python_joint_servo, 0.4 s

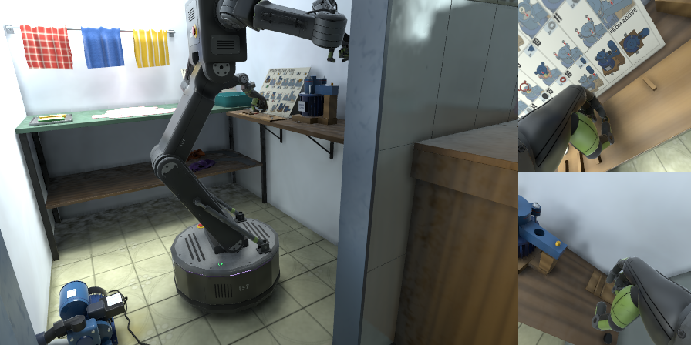R joints 63 50 -54 122 52 -89 52, 473 -184 1036, 0 0 -100, 99 13 0, 23, tips 17 21 106, 17 73 107, 6 44 74, -10 40 66, -21 39 60. L joints -18 26 20 111 30 -63 0, 366 412 777, -1 1 -100, -99 -12 0, 2, tips 18 -34 106, 18 -58 108, 7 -44 68, -10 -41 61, -22 -40 55. Torso joints 458. Base. Camera -329 -1296 1027, 35 88 -32, 93 -38 -3
right.servo_j([1.096, 0.878, -0.939, 2.135, 0.907, -1.556, 0.903])
right.gripper.move(0.023)
right.move_thumb(0.017, 0.021, 0.106)
right.move_index(0.017, 0.073, 0.107)
right.move_middle(0.006, 0.044, 0.074)
right.move_ring(-0.010, 0.040, 0.066)
right.move_little(-0.021, 0.039, 0.060)
left.servo_j([-0.311, 0.460, 0.342, 1.932, 0.528, -1.094, -0.004])
left.gripper.move(0.002)
left.move_thumb(0.018, -0.034, 0.106)
left.move_index(0.018, -0.058, 0.108)
left.move_middle(0.007, -0.044, 0.068)
left.move_ring(-0.010, -0.041, 0.061)
left.move_little(-0.022, -0.040, 0.055)
torso.move(0.458)
base.move(0.000, 0.000, 0.000)

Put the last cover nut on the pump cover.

right.gripper.move(0.024)
right.move_thumb(0.017, 0.020, 0.106)
right.move_index(0.017, 0.074, 0.108)
left.servo_j([-0.318, 0.486, 0.336, 1.949, 0.537, -1.102, 0.024])
left.gripper.move(0.000)
left.move_thumb(0.018, -0.036, 0.105)
left.move_index(0.019, -0.055, 0.107)
left.move_middle(0.007, -0.044, 0.069)
left.move_little(-0.021, -0.040, 0.055)
